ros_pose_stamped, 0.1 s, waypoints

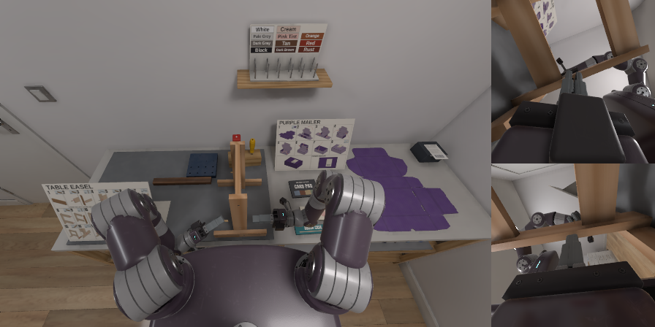R 299 -48 164, -1 100 0, 0 0 -100, 0. L 301 96 162, 43 -86 26, -52 0 85, 6. Base. Head -1 53. Camera 16 -1 926, 60 -1 -80, -2 -100 0
right_pose: {position: {x: 0.2990, y: -0.0475, z: 0.1643}, orientation: {x: -0.708, y: -0.004, z: 0.002, w: 0.707}}
right_gripper: {position: 0.0000}
left_pose: {position: {x: 0.3008, y: 0.0962, z: 0.1624}, orientation: {x: 0.607, y: -0.006, z: 0.363, w: 0.707}}
left_gripper: {position: 0.0062}
base: {forward: 0.0000, left: 0.0000, turn_left: 0.000}
head: {pan: -0.022, tilt: 0.925}

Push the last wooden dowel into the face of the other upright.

right_pose: {position: {x: 0.2991, y: -0.0404, z: 0.1647}, orientation: {x: -0.709, y: 0.002, z: 0.003, w: 0.705}}
left_pose: {position: {x: 0.3017, y: 0.0895, z: 0.1643}, orientation: {x: 0.611, y: -0.008, z: 0.363, w: 0.704}}
left_gripper: {position: 0.0002}
base: {forward: 0.0000, left: 0.0003, turn_left: 0.000}
head: {pan: -0.014, tilt: 0.923}
